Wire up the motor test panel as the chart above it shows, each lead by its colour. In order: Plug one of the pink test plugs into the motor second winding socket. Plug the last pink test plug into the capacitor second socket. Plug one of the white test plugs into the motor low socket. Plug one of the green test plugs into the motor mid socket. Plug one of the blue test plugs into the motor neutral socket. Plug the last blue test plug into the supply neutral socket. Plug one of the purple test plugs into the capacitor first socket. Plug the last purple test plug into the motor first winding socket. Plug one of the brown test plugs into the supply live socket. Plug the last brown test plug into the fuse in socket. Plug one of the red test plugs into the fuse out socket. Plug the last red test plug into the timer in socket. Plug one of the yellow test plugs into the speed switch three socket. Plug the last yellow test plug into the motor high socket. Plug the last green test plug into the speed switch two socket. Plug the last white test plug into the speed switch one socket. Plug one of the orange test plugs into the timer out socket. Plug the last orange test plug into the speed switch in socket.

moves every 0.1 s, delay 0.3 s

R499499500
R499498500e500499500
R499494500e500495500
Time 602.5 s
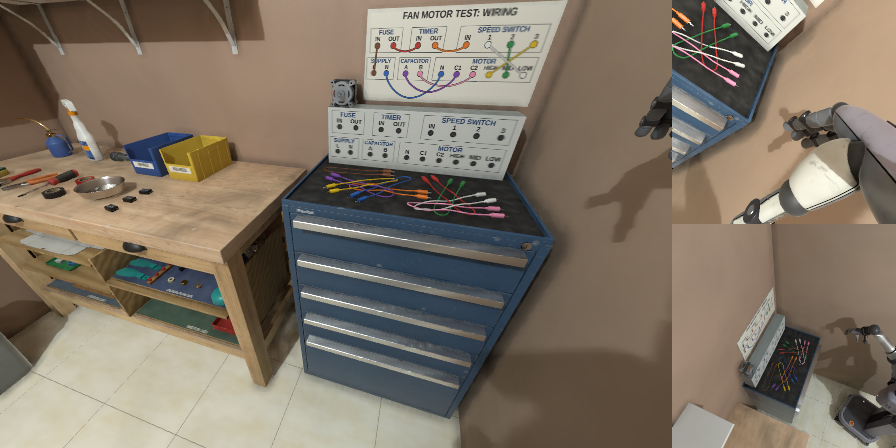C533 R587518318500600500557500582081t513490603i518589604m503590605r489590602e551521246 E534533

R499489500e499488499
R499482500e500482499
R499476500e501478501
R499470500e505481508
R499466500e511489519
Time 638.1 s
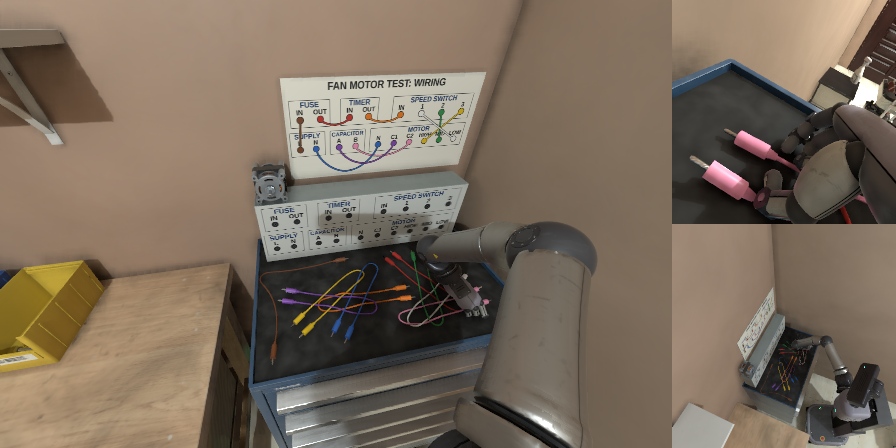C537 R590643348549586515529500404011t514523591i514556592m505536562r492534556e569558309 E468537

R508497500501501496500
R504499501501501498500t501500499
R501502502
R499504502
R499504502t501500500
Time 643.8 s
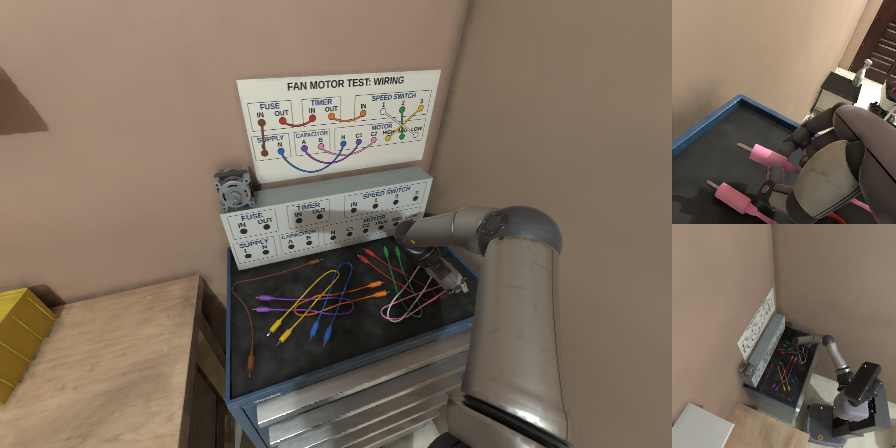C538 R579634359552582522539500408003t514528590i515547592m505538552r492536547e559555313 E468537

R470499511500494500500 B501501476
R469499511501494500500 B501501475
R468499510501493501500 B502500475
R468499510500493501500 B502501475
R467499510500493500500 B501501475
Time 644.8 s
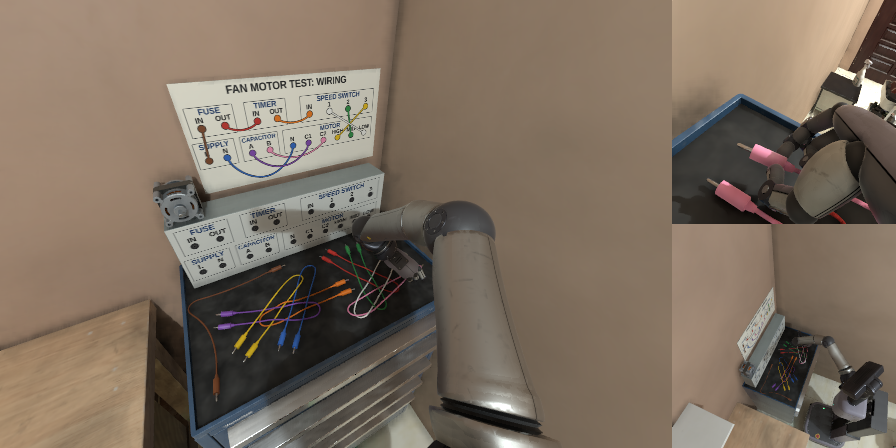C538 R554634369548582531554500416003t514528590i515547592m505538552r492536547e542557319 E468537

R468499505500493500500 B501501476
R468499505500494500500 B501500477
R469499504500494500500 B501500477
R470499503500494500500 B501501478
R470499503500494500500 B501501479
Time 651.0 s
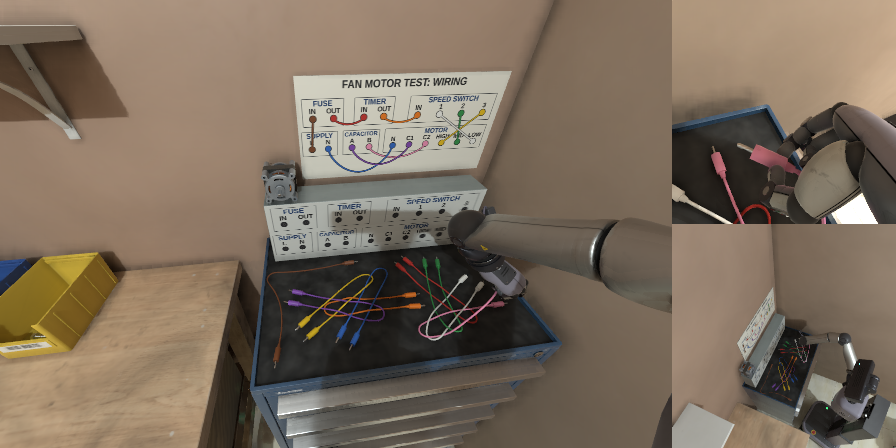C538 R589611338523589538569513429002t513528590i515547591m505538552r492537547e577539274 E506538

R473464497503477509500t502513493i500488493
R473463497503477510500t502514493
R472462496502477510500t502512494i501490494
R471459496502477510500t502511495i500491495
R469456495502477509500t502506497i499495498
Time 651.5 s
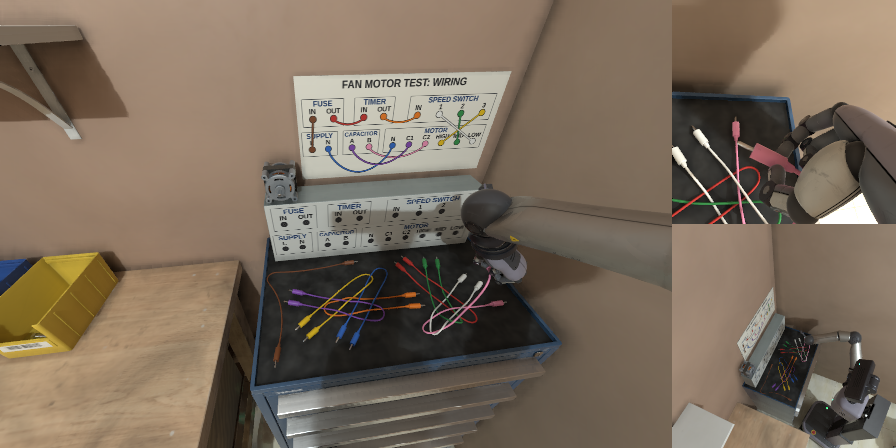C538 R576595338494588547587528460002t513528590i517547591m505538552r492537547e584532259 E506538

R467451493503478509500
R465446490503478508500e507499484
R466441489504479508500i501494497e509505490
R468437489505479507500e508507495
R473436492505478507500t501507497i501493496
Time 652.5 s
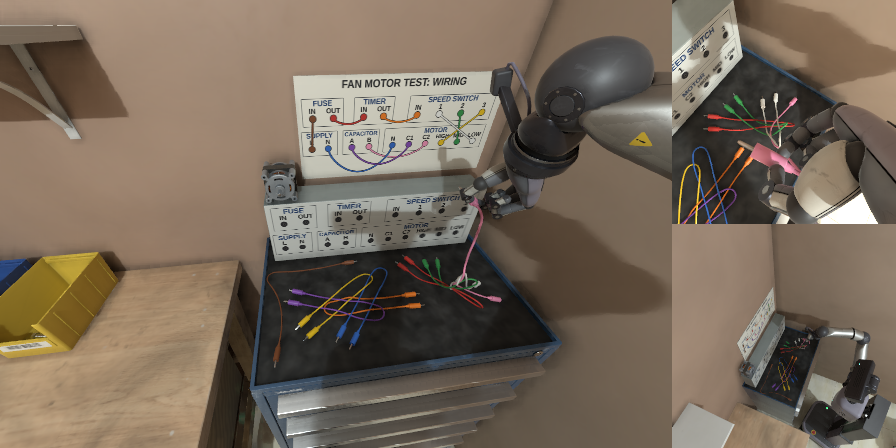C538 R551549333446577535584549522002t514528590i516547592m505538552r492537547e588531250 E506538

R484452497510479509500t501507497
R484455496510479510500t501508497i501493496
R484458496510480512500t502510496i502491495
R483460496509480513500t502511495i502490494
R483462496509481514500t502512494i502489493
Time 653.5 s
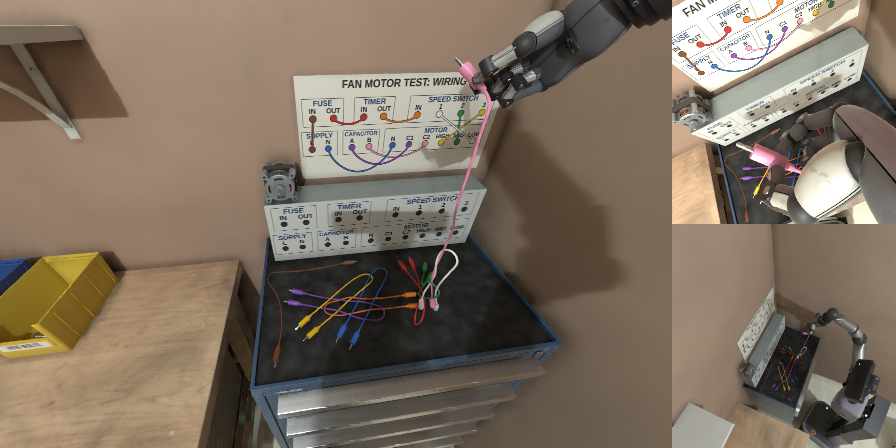C538 R538512330414550509540556572002t513528590i517547591m505538552r492537547e583529255 E506538

R497496499
hold
hold
hold
hold
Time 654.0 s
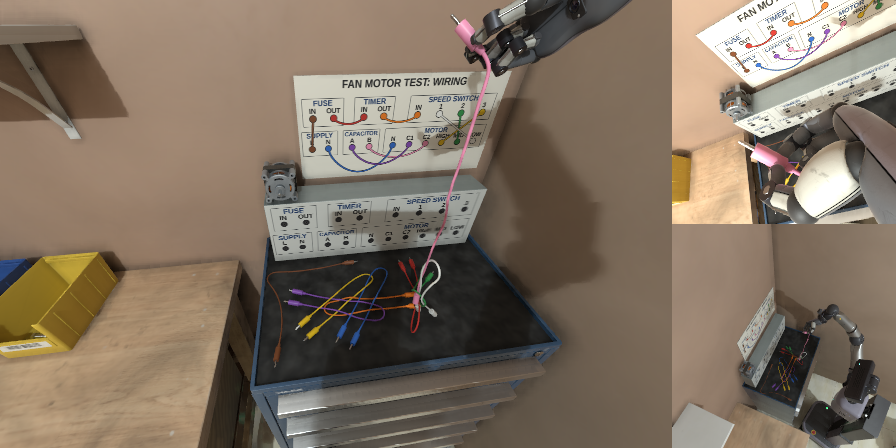C538 R534505328408539500524556579002t513528590i515547591m506538552r492537547e581529258 E506538

hold
R498500500
hold
hold
R498499500
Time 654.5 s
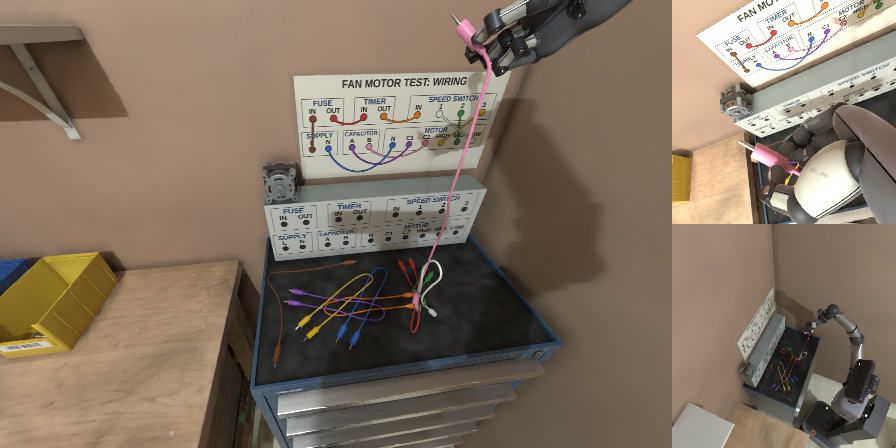C538 R534505328408539500524556579002t513528590i515547591m506538552r492537547e581529258 E506538

hold
hold
R509492501505505502500
R520484503510510505500
R531477504515514507500
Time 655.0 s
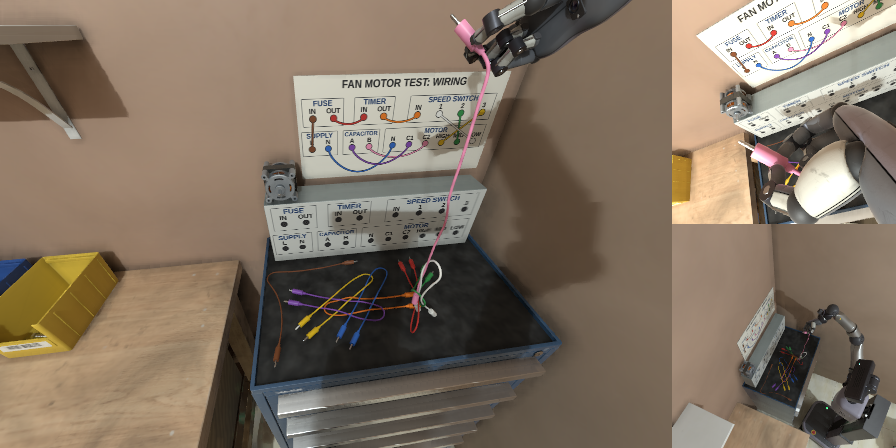C538 R534505328408539500524556579002t513528590i515547591m506538552r492537547e581529259 E506538

R536474505516515508500
R539471507517515509500
R540468509517515510500
R543464511517514511500
R545460512517514512500
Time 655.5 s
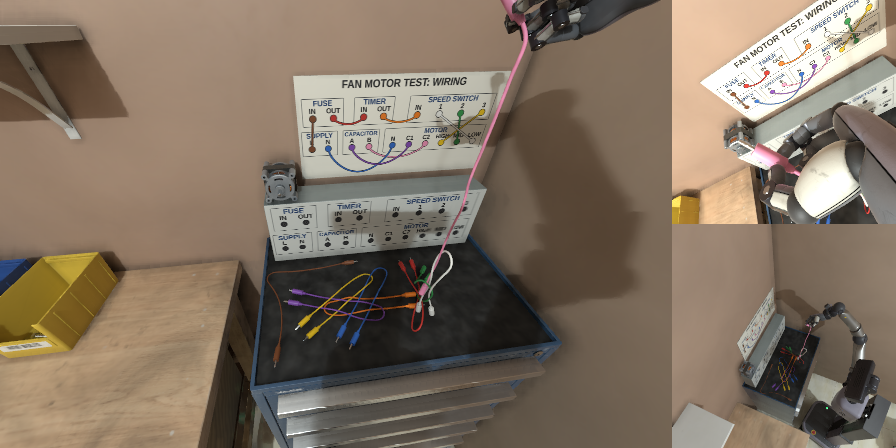C538 R546496331407529522533544584002t513528590i515547591m506538552r492537547e586531253 E506538

R544457513518514510500
R539456514519514508500
R534456514520514505500
R529458513520514503500
R526461512520514501500
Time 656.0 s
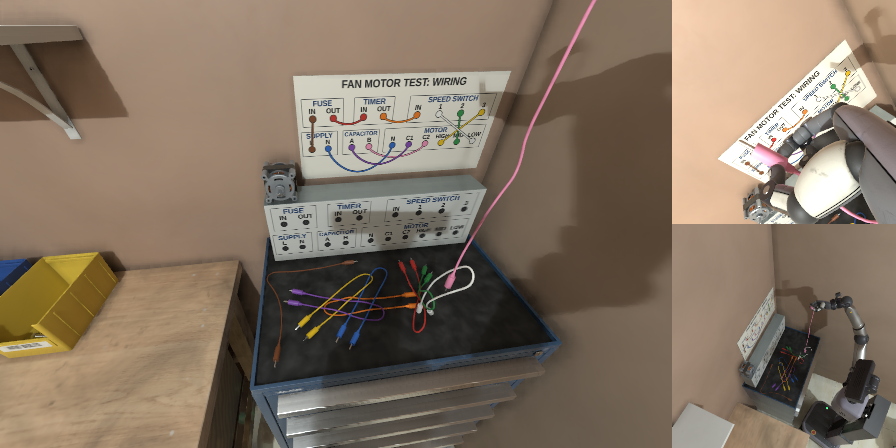C538 R565479337411506545545528585002t513528590i515547591m506538552r492537547e586531253 E506538

R522465510518513500500
R515475507513509499500
hold
Rt502512494i502490495
Rt502508496i501494497
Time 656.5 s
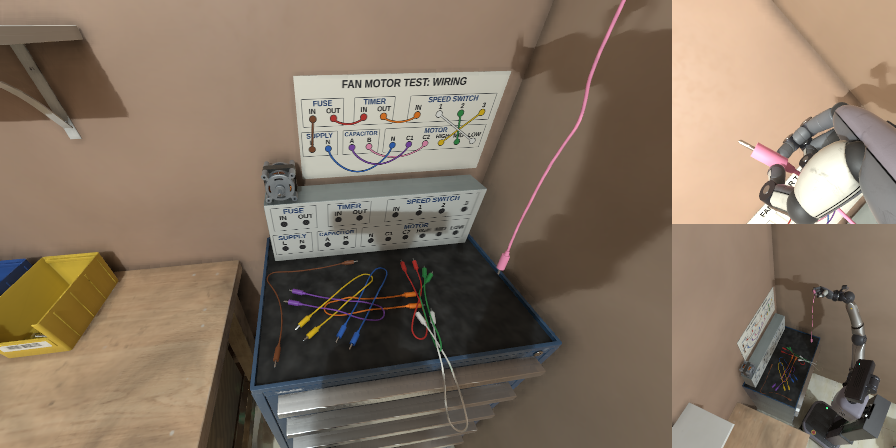C538 R576463342420491560560507580002t513528590i515547591m506538552r492537547e581528256 E506538

Rt502506497i501495498
hold
hold
hold
hold
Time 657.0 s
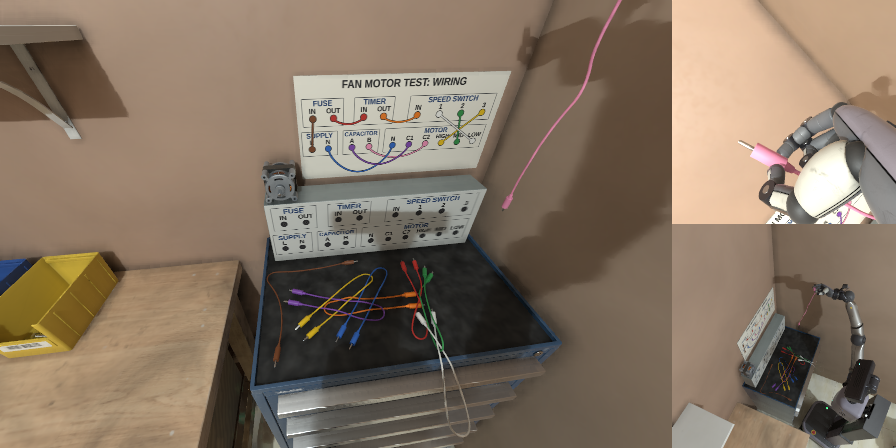C538 R577462343421490561561505579002t514528590i515547592m505538552r492537547e580528257 E506538

hold
hold
hold
hold
hold
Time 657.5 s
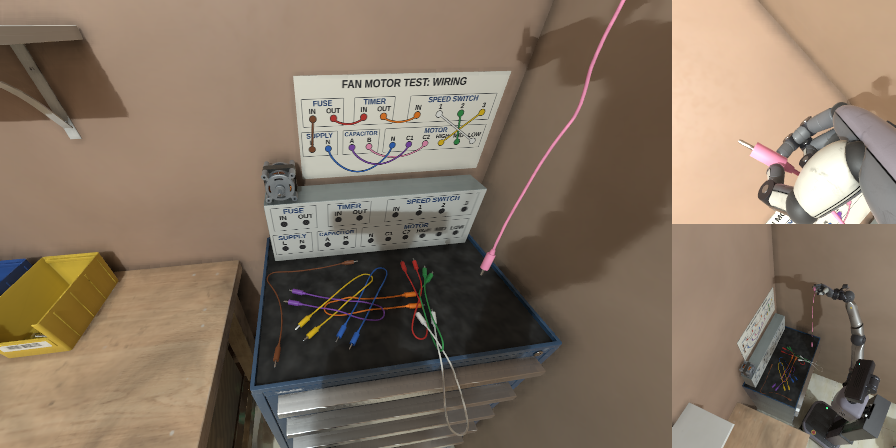C538 R577462343421490561561505579002t514528590i515548592m505538552r492537547e580528257 E506538

hold
hold
hold
hold
hold
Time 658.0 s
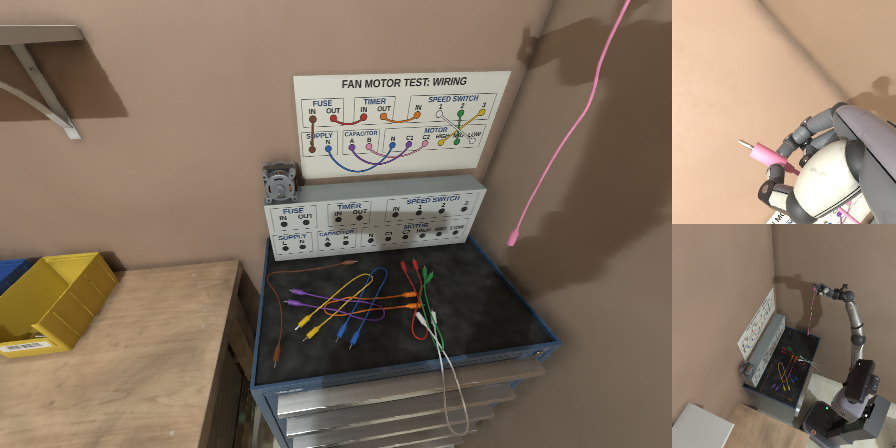C538 R577462343421490561561505579002t514528590i515548592m505538552r492537547e580528257 E506538

hold
hold
hold
hold
hold
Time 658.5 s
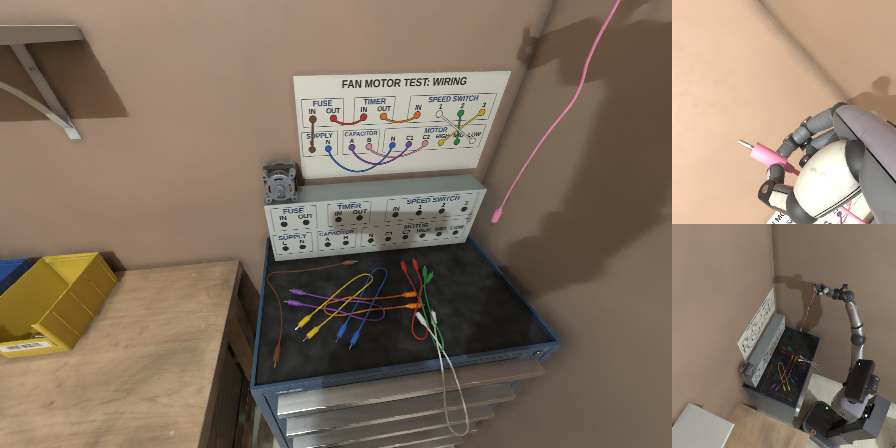C538 R577462343421490561561505579002t514528590i515548592m505538552r492537547e580528257 E506538

hold
hold
hold
hold
hold
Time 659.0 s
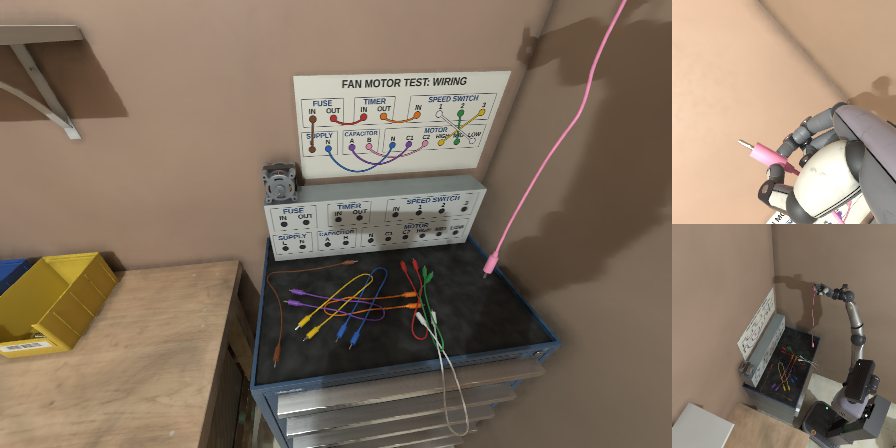C538 R577462343421490561561505579002t514528590i515548592m505538552r492537547e580528257 E506538

hold
Rt500506497i501493496
hold
hold
hold
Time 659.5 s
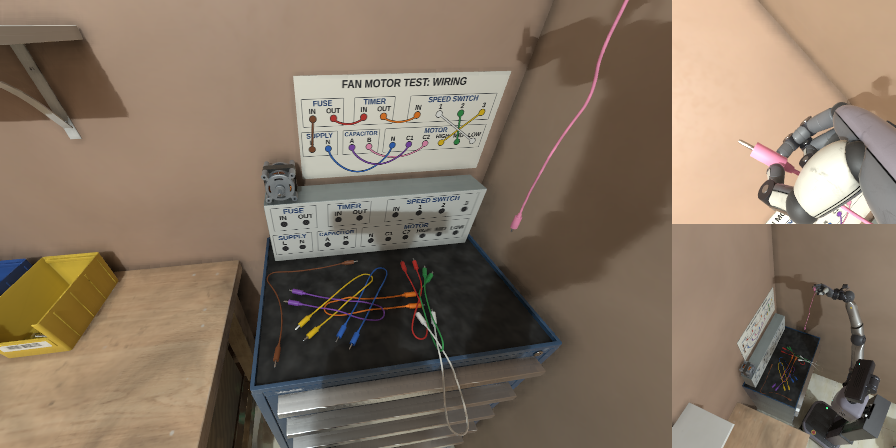C538 R577462343421490561561505579002t514528590i515547592m505538552r492537547e580528257 E506538

hold
hold
hold
hold
hold
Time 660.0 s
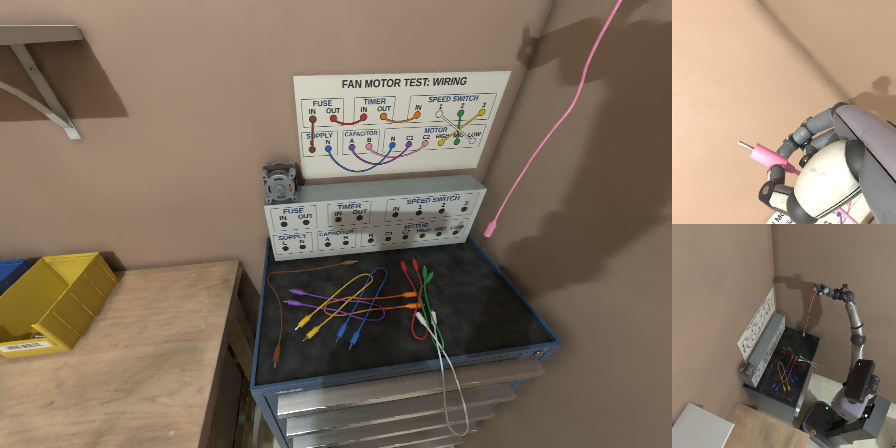C538 R577462343421490561561505579002t514528590i515547592m506538552r492537547e580528257 E506538

hold
hold
hold
hold
hold
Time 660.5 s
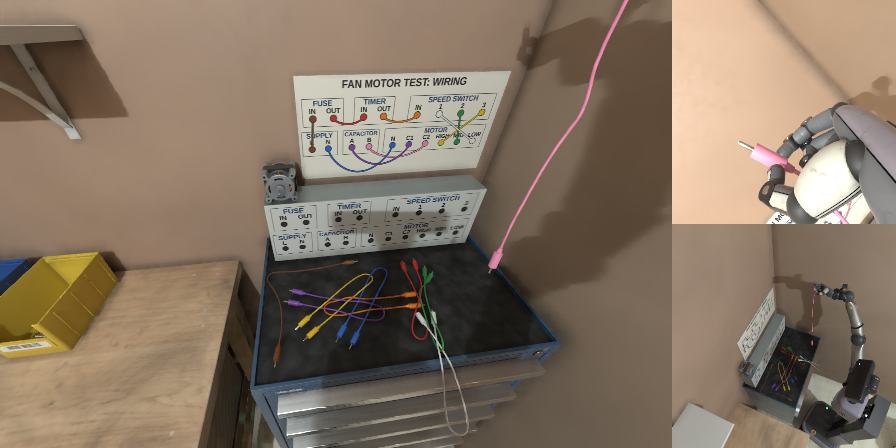C538 R577462343421490561561505579002t514528590i515547592m505538552r492537547e580528257 E506538

hold
hold
hold
hold
hold
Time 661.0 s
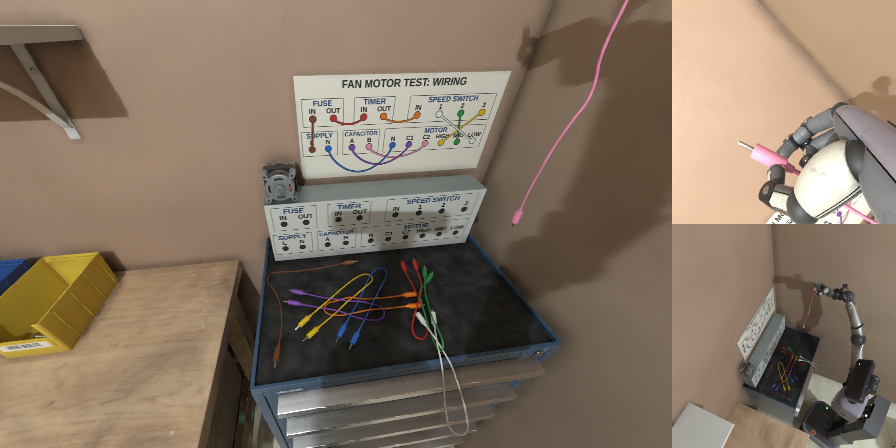C538 R577462343421490561561505579002t514528590i515547592m506538552r492537547e580528257 E506538

hold
hold
hold
hold
hold
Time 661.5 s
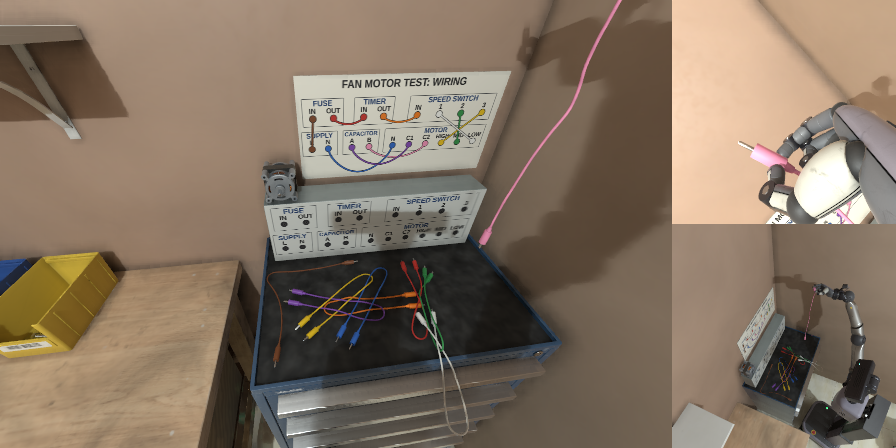C538 R577462343421490561561505579002t514528590i515547592m506538552r492537547e580528257 E506538

hold
hold
hold
hold
hold
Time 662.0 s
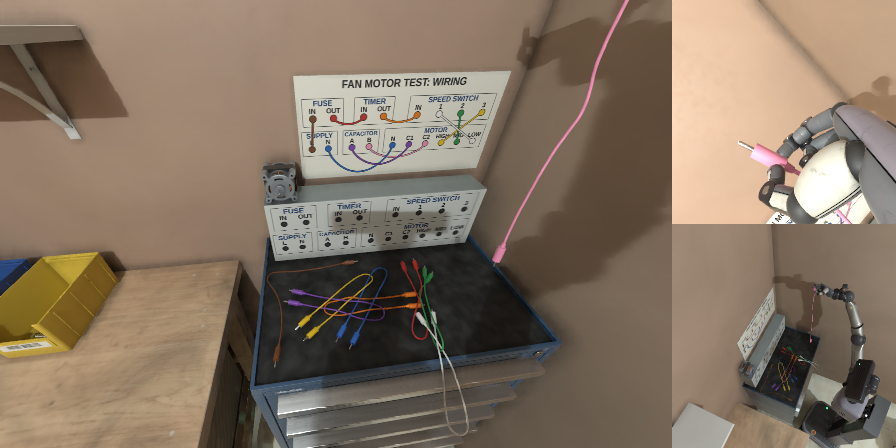C538 R577462343421490561561505579002t514528590i515547592m505538552r492537547e580528257 E506538

hold
hold
hold
hold
hold
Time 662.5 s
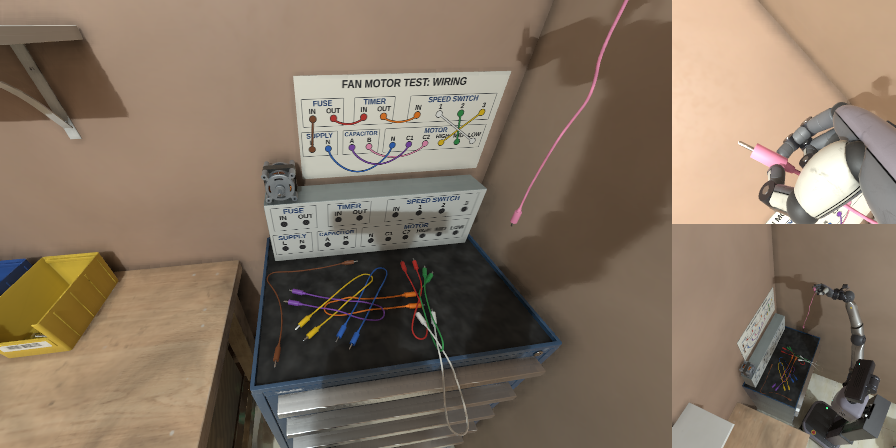C538 R577462343421490561561505579002t514528590i515547592m506538552r492537547e580528257 E506538

hold
hold
hold
hold
hold
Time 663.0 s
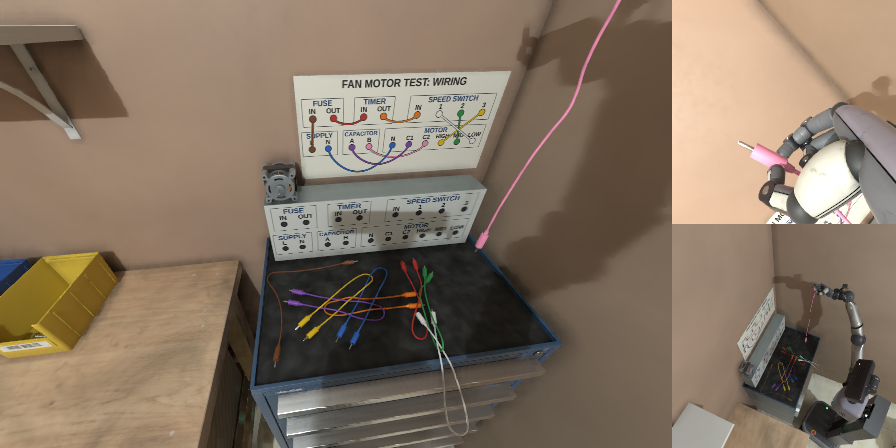C538 R577462343421490561561505579002t514528590i515547592m505538552r492537547e580528257 E506538

hold
hold
hold
hold
hold
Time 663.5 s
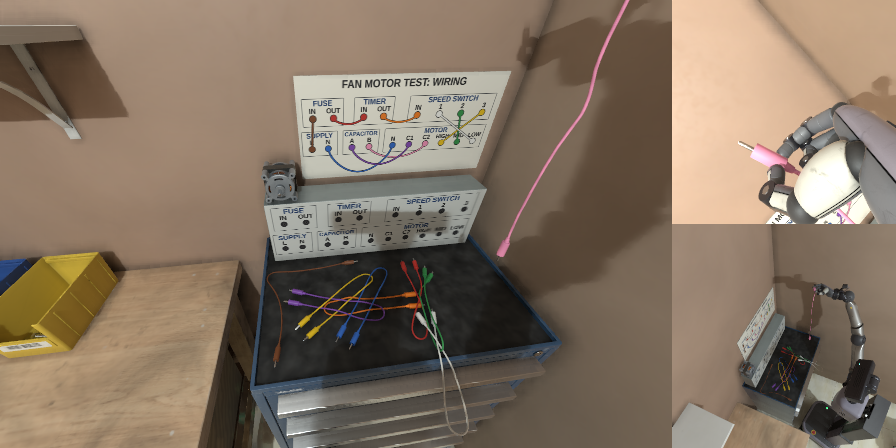C538 R577462343421490561561505579002t514528590i515547592m505538552r492537547e580528257 E506538

hold
Rt500506498
hold
hold
hold
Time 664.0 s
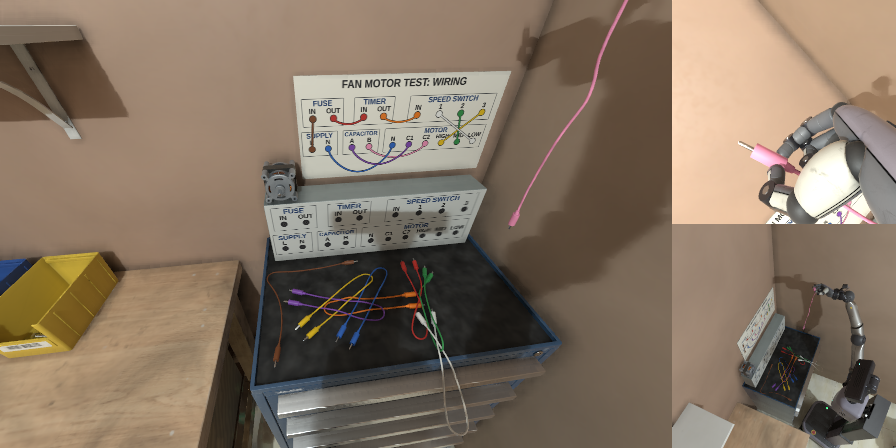C538 R577462343421490561561505579002t514528590i515547592m505538552r492537547e580528257 E506538

hold
hold
hold
hold
hold
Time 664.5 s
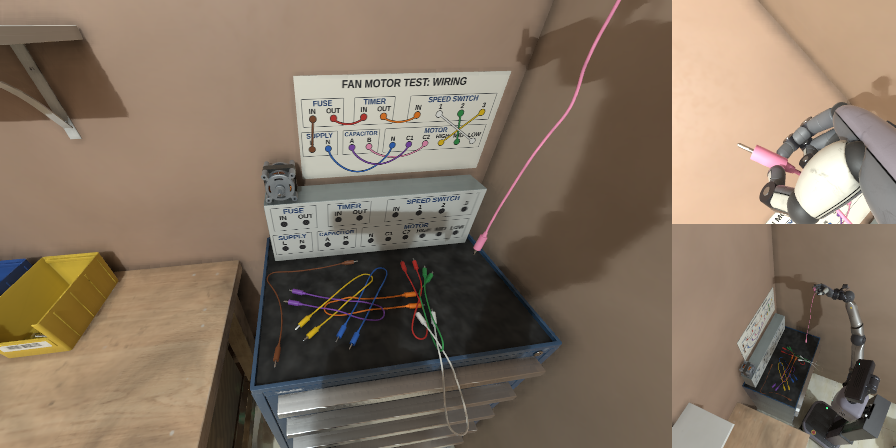C538 R577462343421490561561505579002t513528590i515547592m506538552r492537547e580528257 E506538

hold
hold
hold
hold
hold
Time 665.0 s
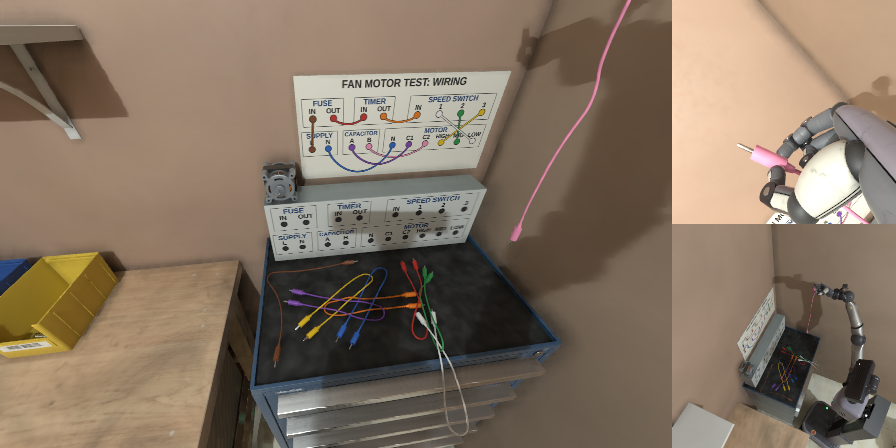C538 R577462343421490561561505579002t513528590i515547592m506538552r492537547e580528257 E506538

hold
hold
hold
hold
hold
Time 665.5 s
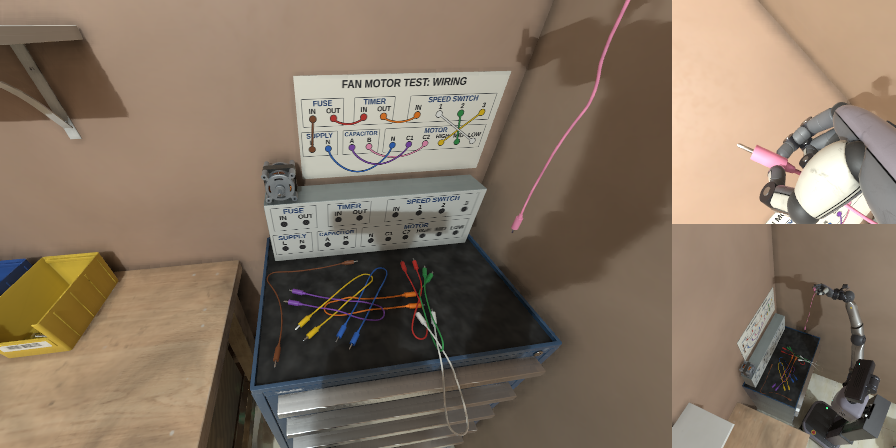C538 R577462343421490561561505579002t513528590i515547592m505538552r492537547e580528257 E506538

hold
hold
hold
hold
hold
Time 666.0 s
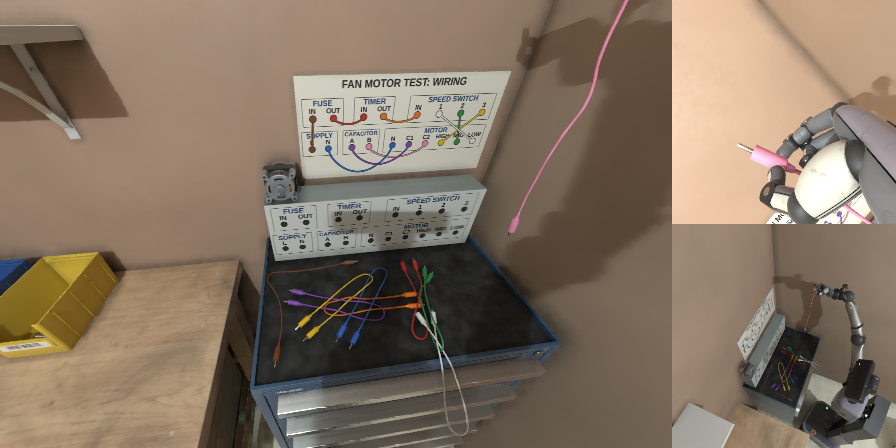C538 R577462343421490561561505579002t513528590i515547592m506538552r492537547e580528257 E506538

hold
hold
hold
hold
hold
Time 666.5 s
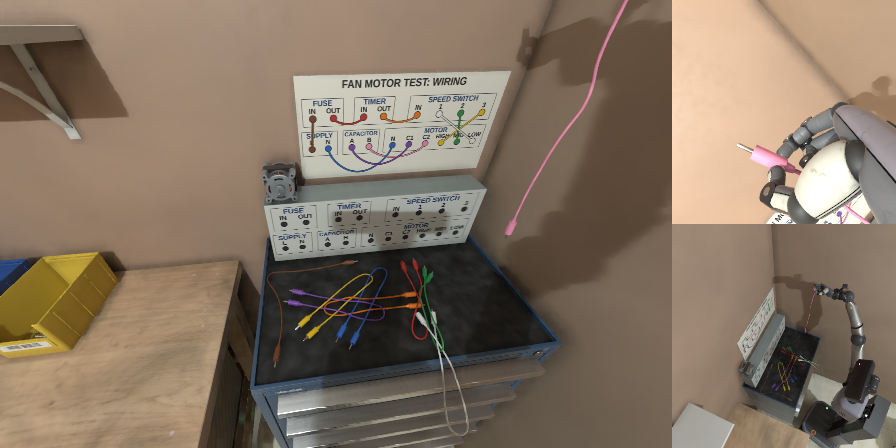C538 R577462343421490561561505579002t513528590i515547592m506538552r492537547e580528257 E506538

hold
hold
hold
hold
hold
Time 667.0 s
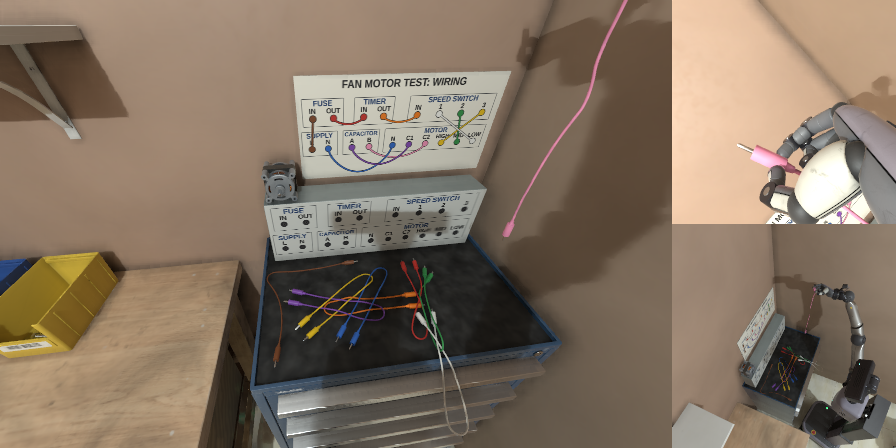C538 R577462343421490561561505579002t513528590i515547592m506538552r492537547e580528257 E506538

hold
hold
hold
hold
hold
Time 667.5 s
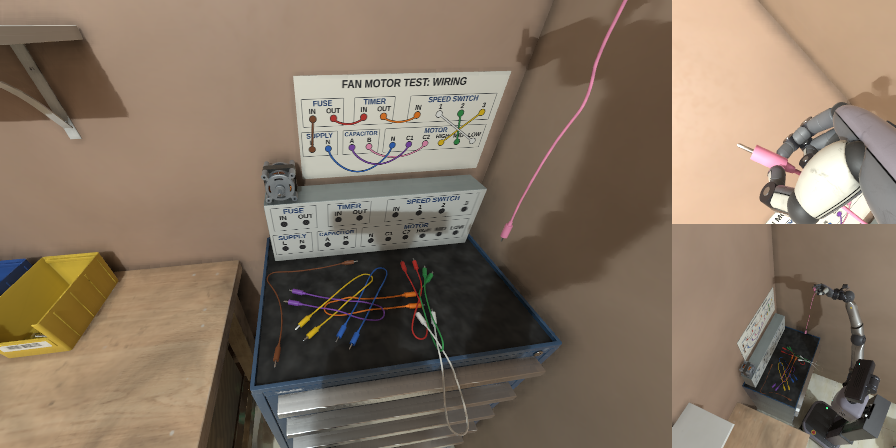C538 R577462343421490561561505579002t513528590i515547592m505538552r492537547e580528257 E506538

hold
hold
R506511502499503500500
R514525504498505500500
R524540505496508501500
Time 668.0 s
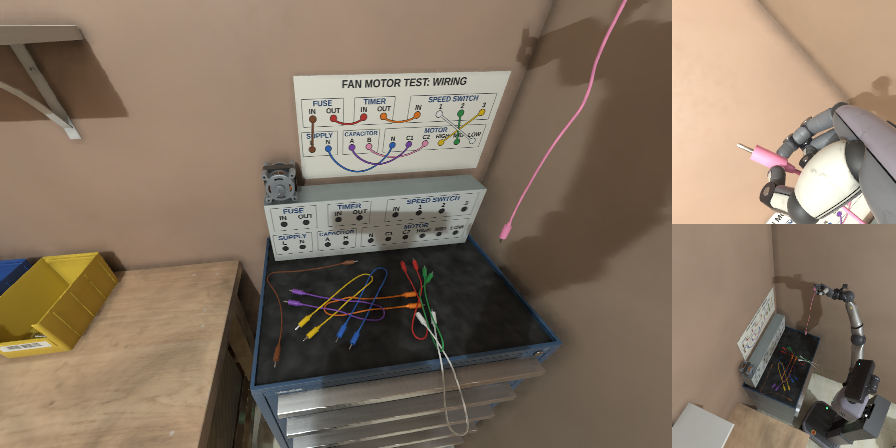C538 R577462343421490561561505579002t513528590i515547592m506538552r492537547e580528257 E506538

R530550506495509501500
R531556507495510501500
R529559508494510501500
R526561507494511501500e526528476
R523563506493511500500
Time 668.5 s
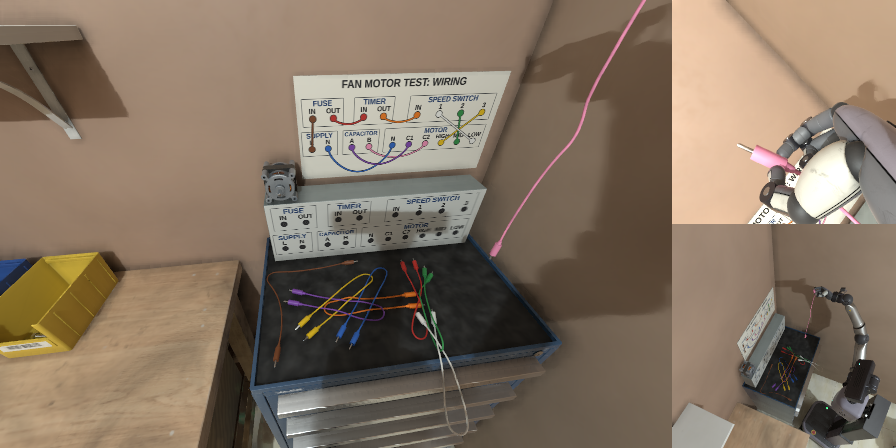C538 R587478345429492570569509572002t513528590i515547592m506538552r492537547e593537250 E506538

R516566503493510500500
R509567499492509500500t502507496e521536481
R499566492491508500500t501507497e520541482
R492564484490507499500t502508496i502493496e517541481
R484559475489506498500t502509496i502491495e514540478
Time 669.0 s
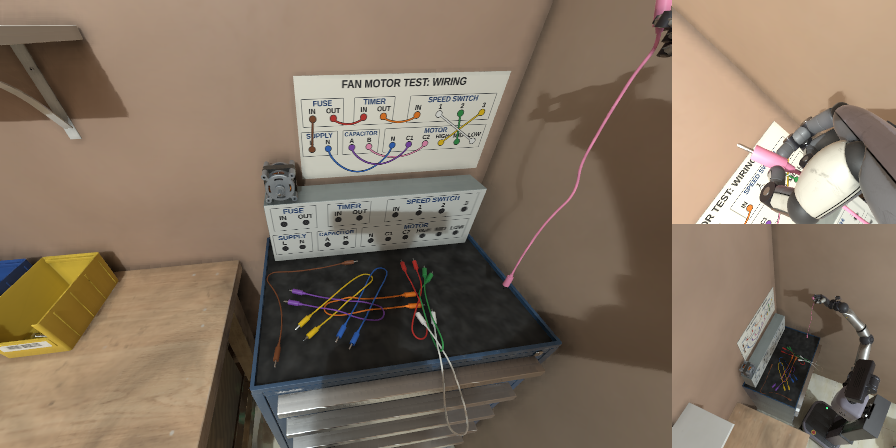C538 R597505348440498580579516559002t513528590i515547592m505538552r492537547e603550240 E506538

R477556469488505497500t502511495i502490494e510536480
R471554471487505497500t502512494i501489494e507530484
R467555479486505497500t502513493i501488493
R466557493486506498500t502514492i502488492
R467558506486506499500
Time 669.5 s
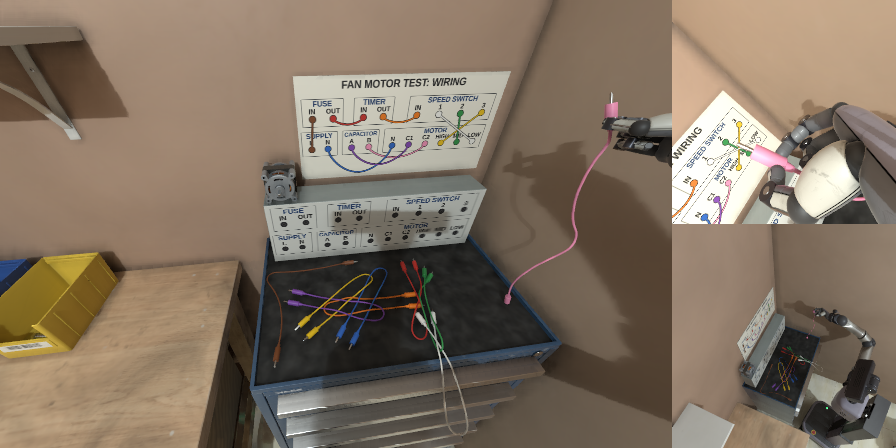C538 R591531339448512585584523549002t513528590i516547591m505538552r492537547e608566232 E506538

R473558520487505499500t503514493
R480557529488504500500t503510495i501492495
R488556537489502500500t502506497i500495497
R494555540490502500500i499495498
R496555542491501500500t502507497
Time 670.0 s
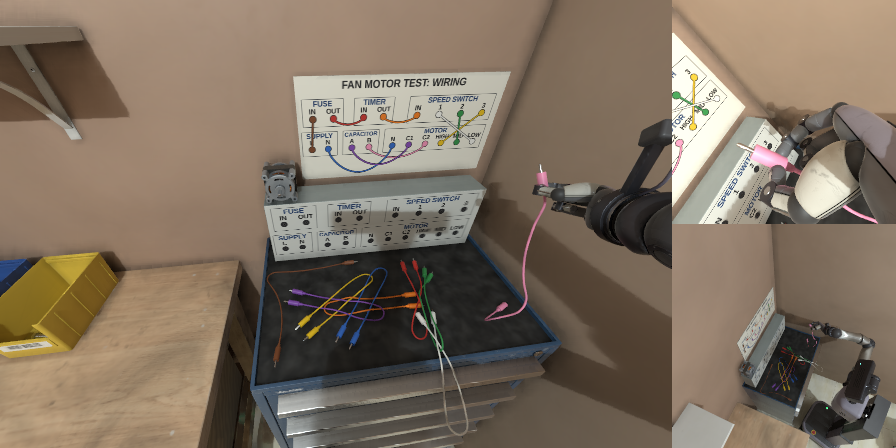C538 R580553340455528585588529538002t513528590i517546591m505538552r492537547e609568233 E506538

R494556541491501500500t502509496i500493496
R491557539490501500500t502510495i501491494
R488557536490501500500t503511494i502490493
R484558533489501501500t502513493i502489493
R481558530489501501500t502514493i502488493
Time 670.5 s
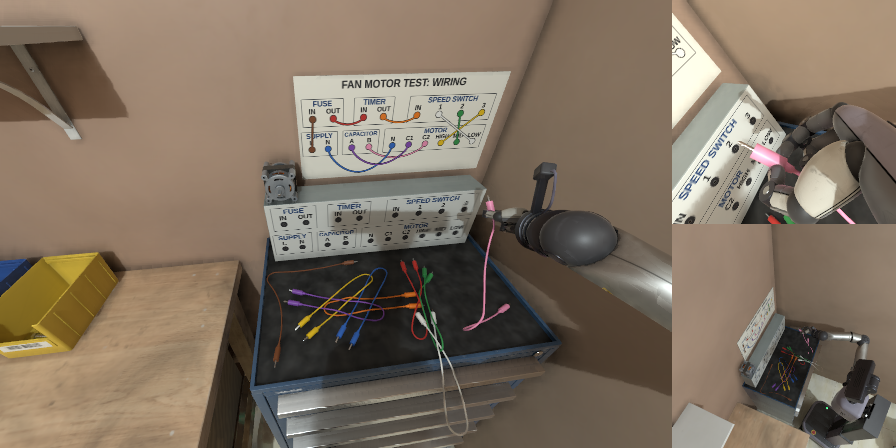C538 R578577357456539581589534531002t513528590i516547592m506538552r492537547e606561244 E506538

R478558528487500500500i502488493
R475558526485499499500e474505546
R472557524482498499500
R470555523480497499500
R470551525479497500500
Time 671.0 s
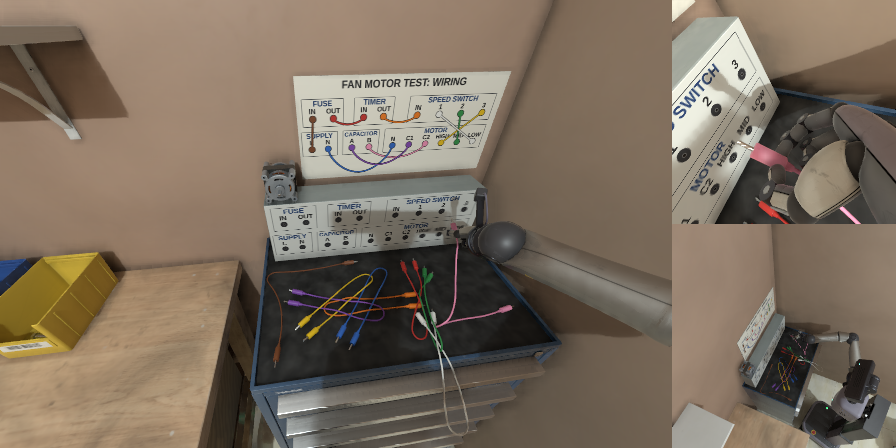C538 R570605371457554572589540523002t513528590i517547591m505538552r492537547e596558266 E506538

R472546527480497501500
R476538526483498501500
R480529522487499502500
R487517514
R493507506496500501500
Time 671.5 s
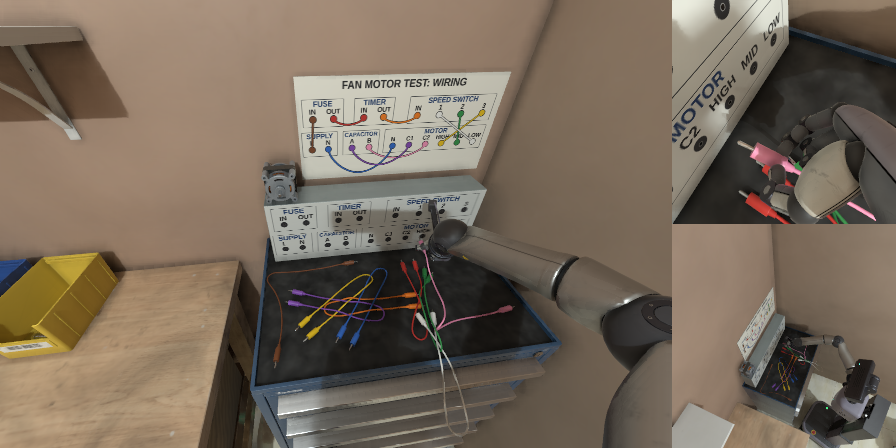C538 R560625380454571554588546515002t513528590i517547591m505538552r492537547e583562282 E506538

Rt503512494i501490494
R499499499500500500500t503508497i500493497
Rt502506497i500495498
Rt502506497
Ri501494497
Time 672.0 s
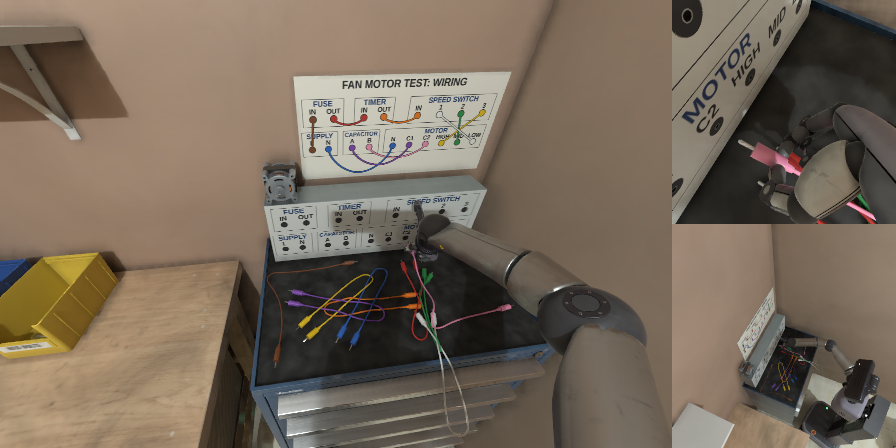C538 R556632385452575546587549511002t513528590i515547591m505538552r492537547e573569290 E506538

hold
hold
R500498499
hold
R500498499
